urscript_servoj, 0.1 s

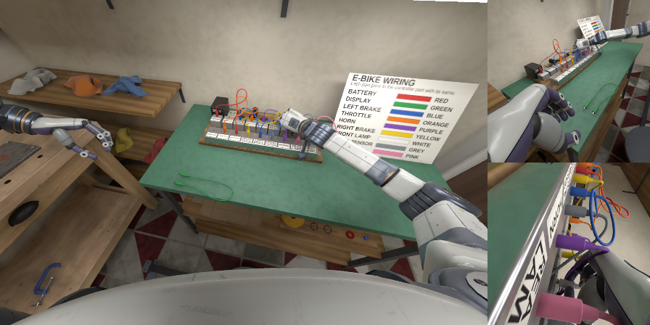R joints 45 47 -56 92 18 -22 -18, 716 -234 74, 84 -25 -48, 38 91 18, 0, tips 15 35 106, 19 56 108, 7 45 63, -10 43 56, -22 42 50. L joints 76 79 -76 78 142 -84 -45, 465 407 180, -33 -44 -83, -63 76 -15, 24, tips 15 -28 124, 21 -66 125, 4 -66 125, -12 -67 122, -27 -69 109. Torso joints 674. Base. Camera 123 -3 539, 61 -3 -79, -5 -100 0
servoj([0.7924, 0.8161, -0.9716, 1.6109, 0.3181, -0.3859, -0.3100]) # right
rq_move(254) # right
set_thumb([0.015, 0.035, 0.106]) # right
set_index([0.019, 0.056, 0.108]) # right
set_middle([0.007, 0.045, 0.063]) # right
set_ring([-0.010, 0.043, 0.056]) # right
set_little([-0.022, 0.042, 0.050]) # right
servoj([1.3294, 1.3722, -1.3216, 1.3647, 2.4758, -1.4647, -0.7879]) # left
rq_move(192) # left
set_thumb([0.015, -0.028, 0.124]) # left
set_index([0.021, -0.066, 0.125]) # left
set_middle([0.004, -0.066, 0.125]) # left
set_ring([-0.012, -0.067, 0.122]) # left
set_little([-0.027, -0.069, 0.109]) # left
set_torso([0.674])
set_base([0.000, 0.000, 0.0000])

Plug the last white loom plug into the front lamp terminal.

servoj([0.7744, 0.8051, -0.9686, 1.5959, 0.3024, -0.3745, -0.3067]) # right
rq_move(255) # right
set_thumb([0.020, 0.055, 0.093]) # right
set_index([0.024, 0.036, 0.095]) # right
set_ring([-0.010, 0.044, 0.056]) # right
servoj([1.3311, 1.3664, -1.3215, 1.3592, 2.4734, -1.4667, -0.7849]) # left
rq_move(193) # left
